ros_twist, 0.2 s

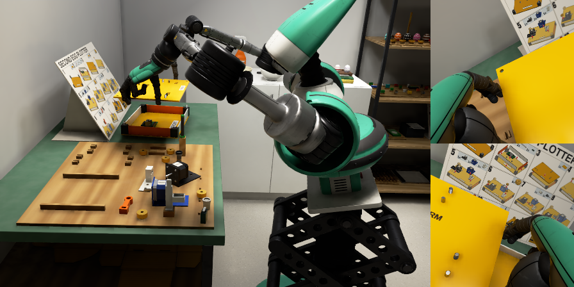R 615 -260 1030, -1 21 -98, 100 5 0, 85, tips 11 -2 125, 21 98 125, 6 98 125, -10 41 64, -21 39 58. L 580 14 1031, 4 -19 -98, -98 -22 0, 73, tips 12 -6 127, 21 -95 126, 6 -92 126, -10 -40 63, -21 -39 57. Base. Camera 152 1123 1378, 17 -91 -38, -98 -20 3

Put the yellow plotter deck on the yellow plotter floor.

right_twist: {linear: {x: -0.022, y: -0.156, z: -0.012}, angular: {x: 0.02, y: -0.02, z: -0.03}}
right_gripper: {position: 0.088}
right_thumb: {thumb_x: 0.000, thumb_y: 0.000, thumb_z: 0.000}
right_index: {index_x: 0.000, index_y: 0.000, index_z: 0.000}
right_middle: {middle_x: 0.000, middle_y: 0.000, middle_z: 0.000}
right_ring: {ring_x: 0.000, ring_y: 0.000, ring_z: 0.006}
right_little: {little_x: 0.000, little_y: 0.000, little_z: 0.000}
left_twist: {linear: {x: -0.015, y: -0.153, z: -0.013}, angular: {x: 0.01, y: 0.00, z: -0.04}}
left_gripper: {position: 0.072}
left_thumb: {thumb_x: 0.000, thumb_y: 0.019, thumb_z: -0.004}
left_index: {index_x: 0.001, index_y: -0.011, index_z: 0.000}
left_middle: {middle_x: -0.001, middle_y: -0.014, middle_z: 0.000}
left_ring: {ring_x: 0.000, ring_y: 0.000, ring_z: -0.006}
left_little: {little_x: -0.001, little_y: 0.000, little_z: -0.005}
cmd_vel: {linear: {x: 0.000, y: 0.000}, angular: {z: 0.00}}
